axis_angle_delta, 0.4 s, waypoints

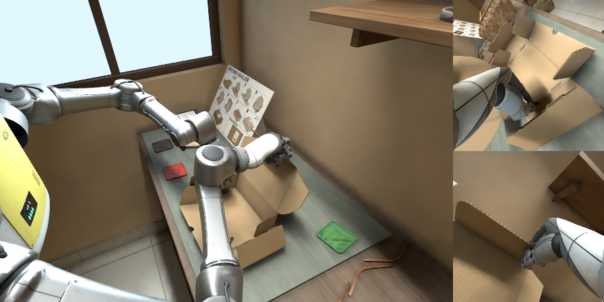R 729 -79 240, 69 0 -72, 72 0 69, 0, tips 19 47 120, 19 62 123, 7 48 67, -12 46 60. L 606 98 51, 20 20 -96, -4 98 20, 0, tips 17 -40 134, 19 -53 134, 7 -49 68, -11 -47 60. Base. Camera 362 -557 690, 31 76 -58, 91 -42 -6

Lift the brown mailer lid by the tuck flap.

right position: -0.3 0.0 0.7; rotation: -0.21 0.97 -0.11 1.4; thumb: 0.2 1.5 -0.7; index: 0.3 -1.6 -0.9; middle: 0.0 0.0 0.0; ring: 0.0 0.0 0.0
left position: 0.1 0.2 -0.6; rotation: 0.45 0.89 0.11 0.5; gripper: 0.1; thumb: 0.4 -3.2 -1.5; index: 0.6 2.7 -1.6; middle: 0.0 0.1 0.1; ring: 0.0 0.1 0.0
base: 0.0 0.0 0.0
